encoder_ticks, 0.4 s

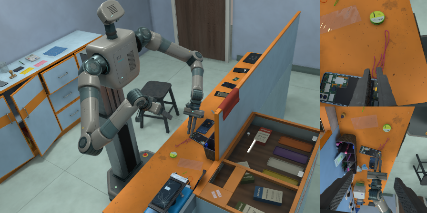R joints 44 46 -21 122 -83 98 153, 503 -193 1202, 3 62 -79, -100 4 0, 90. L joints 42 42 -79 105 -115 52 -31, 479 100 831, 2 -48 -88, -100 -4 0, 13. Torso joints 882. Camera 1283 -1151 2140, -52 63 -58, 82 56 -12
2544,2566,1804,3433,1099,3159,3790,90,2527,2528,1149,3238,739,2639,1699,13,882

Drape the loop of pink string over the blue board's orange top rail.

2544,2566,1803,3433,1099,3159,3790,90,2512,2463,1140,3196,698,2638,1721,13,882
